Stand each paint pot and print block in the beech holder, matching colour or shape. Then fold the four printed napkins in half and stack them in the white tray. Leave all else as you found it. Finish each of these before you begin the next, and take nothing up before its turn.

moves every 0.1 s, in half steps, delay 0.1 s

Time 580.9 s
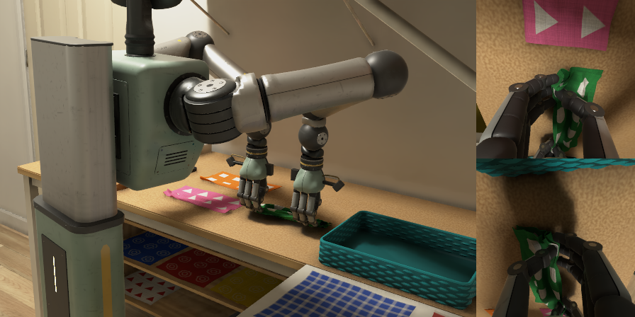C516 R551639587502600503442503419000t500494643i523505645m500512646r477506645e573534524 L517640611501600501559498581002t500508643i523496644m500488647r477494645e471535657

R503478506i500499499e496484503 L501478506
R501482504t500508496 L501482504
R500486502 L500486502
Ri500499500 L498492502
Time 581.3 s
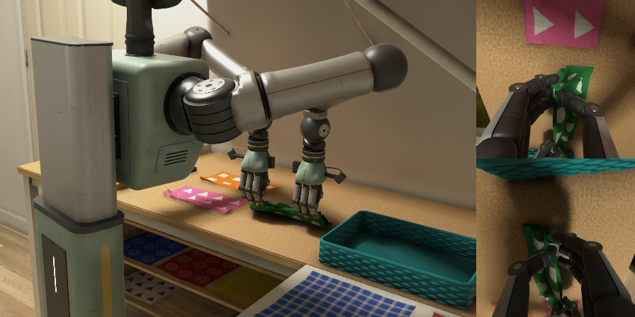C516 R552635588502600502442503419000t500493643i523504644m500511647r477506645e573531524 L518636612501600501559499581002t500508643i523496644m500488647r477494645e469532657

R498496500
hold
hold
R501488504 L501488504502500500500
R503476508502502498500 L503476508504500497500
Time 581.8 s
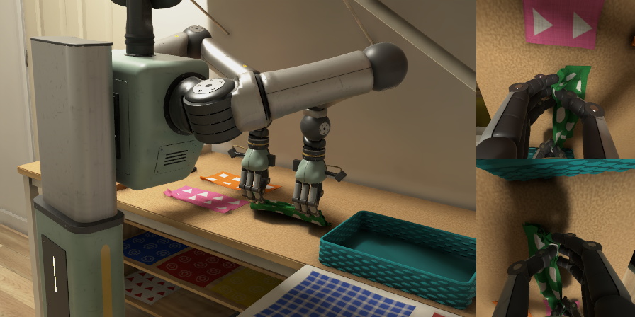C516 R552634588502600502442503419000t500493643i523503644m500511647r477506645e573530523 L518635612501600501559499581002t500508643i523496644m500488647r477494645e469531657

R506464511505502495500 L506466513505500495500
R508456513505500495500 L509458517507500495500
R510454517505500495500 L509456519507502495500
R511458519507502495500 L511458523507502495500
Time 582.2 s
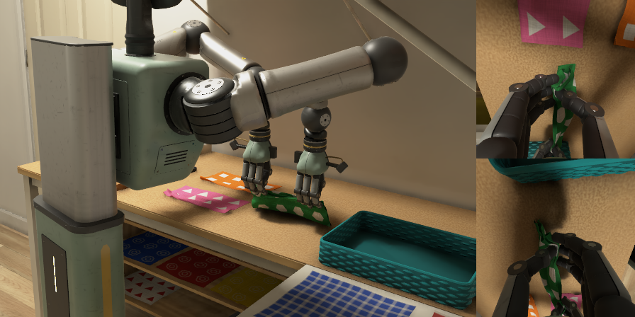C516 R554627591504600505442507419000t500493643i523503644m500511647r477506645e572527522 L520628615504600505558494581002t500508643i523496644m500488647r477494645e468526657

R513460522507502495500 L514462526507502495500e488458490
R514464526505502495500 L514466530507502495500e488450484
R514468528507504495500 L515468534507502495500e486462490
R514470530507504495500 L517470536507502495500
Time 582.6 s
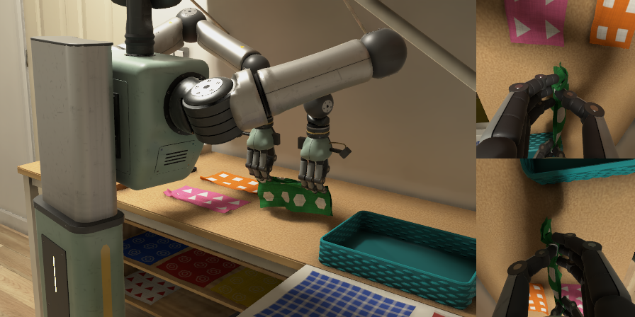C516 R557618596508599510441513420000t500493643i523503644m500511647r477506645e571523522 L524619621508599510560487579002t500508643i523496644m500488647r477494645e465517655

R515472532505504493500 L517472536507502495500
R515472532505504493500e491484520 L515474536505504495500
R515470532507504495500e492484513 L518472538505504493500
R515472532507502495500 L517472536507502493500
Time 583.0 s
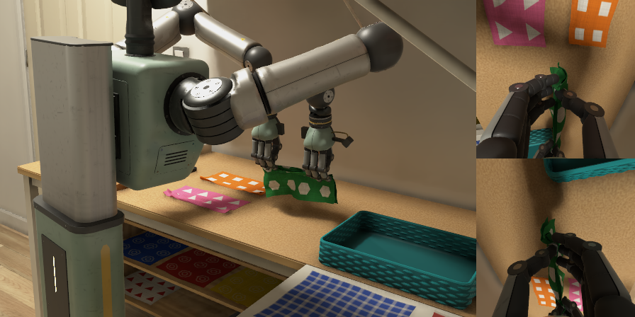C516 R561612603512598515439519423000t500493643i523503644m500511647r477506645e569520524 L528613629512598515561481577002t500508643i523496644m500488647r477494645e462513654

R515474532507502495500 L517472536507502495500
R515476534507504493500 L518474538507504495500
R515478536507504493500 L516480540507504495500
R511482537505504495500 L514484542505504495500
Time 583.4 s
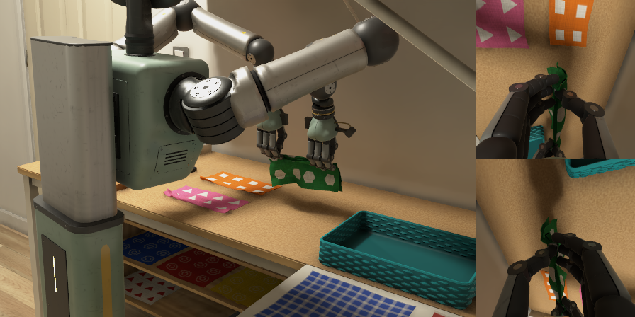C516 R565607611516597519438525426000t500493643i523503644m500511647r477506645e568518527 L532608637516597519562475574002t500508643i523496644m500488647r477494645e460510655

R510486539505504495500 L514486544505504495500
R512488539505504493500 L514486544507504493500
R512488539507504493500 L514488544507504493500
R509488537507504495500 L514488544505504495500
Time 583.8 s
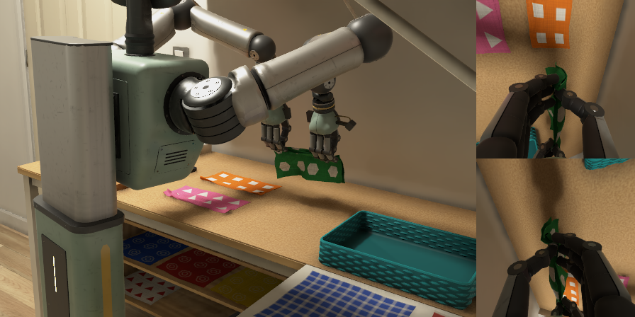C516 R568604619521595523437531428000t500493643i523503644m500511647r477506645e566517533 L536605647521595523563469571002t500508643i523496644m500488647r477494645e457510656

R509488535505504495500 L514488540505504495500
R509490531505504495500 L511490535505504495500
R505492523 L506492525
R504492514502502498500 L502494516502502498500
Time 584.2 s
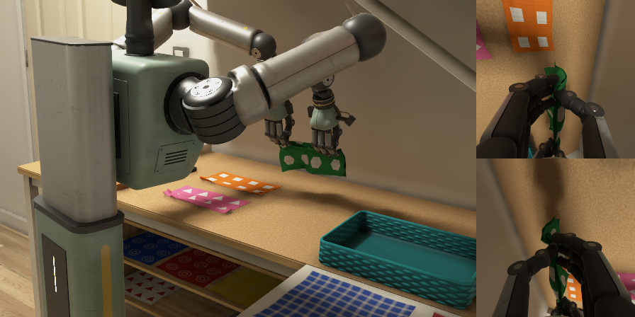C516 R570602628525593526436536432000t500493643i523503644m500511647r477506645e564517538 L540603656525593526564464568002t500508643i523496644m500488647r477494645e455510658

R501494506502502498500 L501496508
hold
hold
L498498498
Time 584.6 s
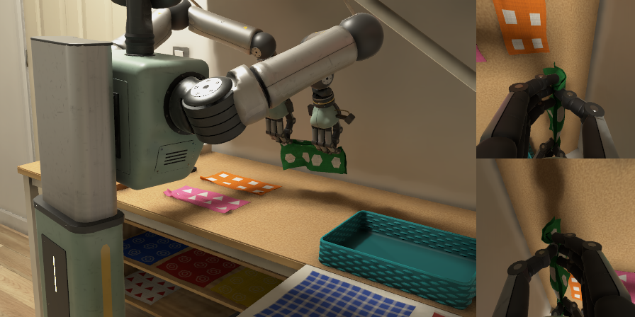C516 R571601630526593527436537433000t500493643i523503644m500511647r477506645e564517540 L540602659526593527564463567002t500508643i523496644m500488647r477494645e455510659

hold
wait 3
B500504501
B501512504
B502521507
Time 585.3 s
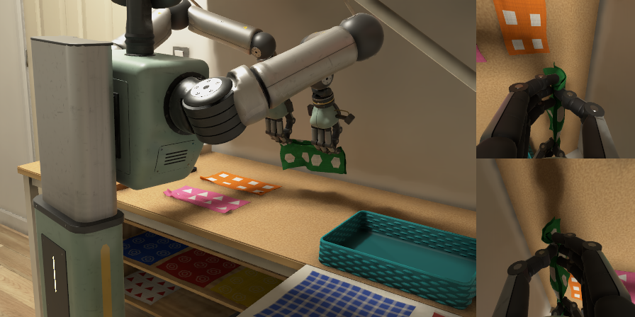C516 R570601630526593527436537433000t500493643i523503644m500511647r477506645e563517540 L540602659526593527564463567002t500508643i523496644m500488647r477494645e454510659

B503530510
B504539513
B504546516
B505552518
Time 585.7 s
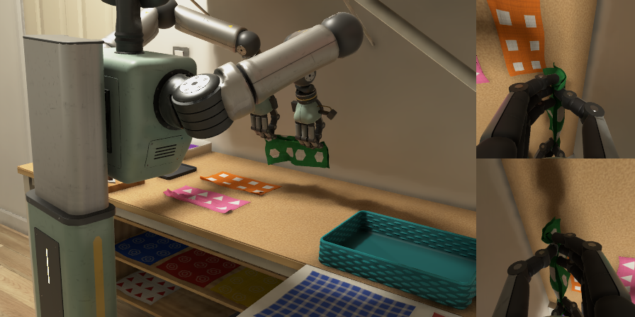C516 R558601647525593528438537431000t500493643i523503644m500511647r477506645e556517554 L527602675525593528562463569002t500508643i523496644m500488647r477494645e443510670

B505557519
B505562521
B505565523
B506567523
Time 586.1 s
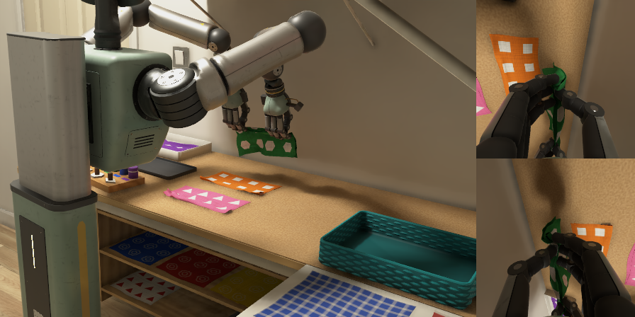C516 R535601674523593529443537427000t500493643i523503644m500511647r477506645e539517580 L502602700523593529558463573002t500508643i523496644m500488647r477494645e420510689

B506568524
B506567523
B506567523
B505565522
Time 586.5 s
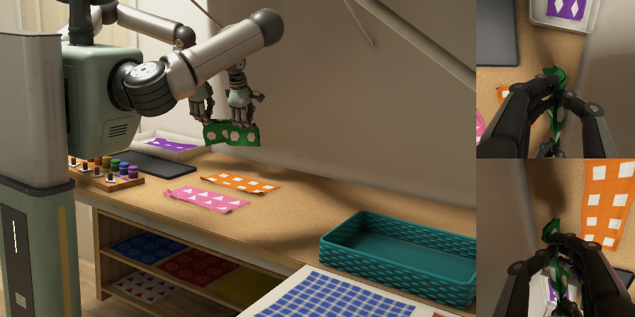C516 R507601705521593531448537423000t500493643i523503644m500511647r477506645e518517611 L472602728521593530552463577002t500508643i523496644m500488647r477494645e391510711

B505561521
B505556520
B505550518
B504542515
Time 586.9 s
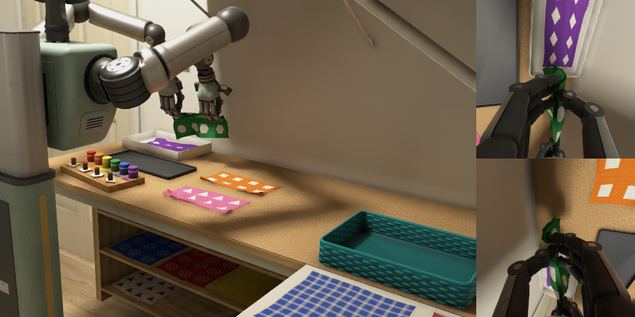C516 R479601730519593532453537420000t500493643i523503644m500511647r477506645e496517637 L443602751519593532547463580002t500508643i523496644m500488647r477494645e363510729

B503534512
B502527509
B502518506
B501509503
